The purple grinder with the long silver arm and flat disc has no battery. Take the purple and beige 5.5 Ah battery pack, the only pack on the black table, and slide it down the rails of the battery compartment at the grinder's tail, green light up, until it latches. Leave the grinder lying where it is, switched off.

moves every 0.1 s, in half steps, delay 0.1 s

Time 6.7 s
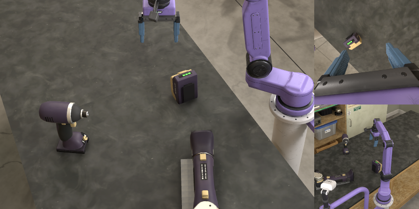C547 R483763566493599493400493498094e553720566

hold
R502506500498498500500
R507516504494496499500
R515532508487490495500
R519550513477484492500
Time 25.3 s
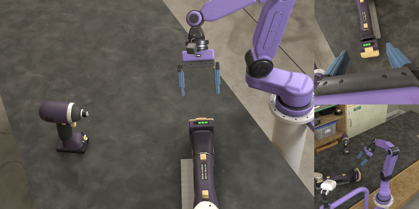C547 R513785525502577436400503501094e576720567

hold
hold
hold
hold
hold
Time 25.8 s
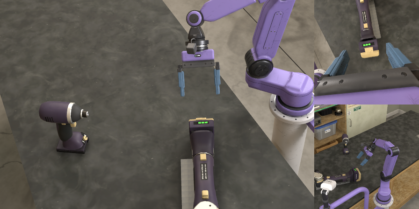C547 R513785525502577436400503501094e576720567

done
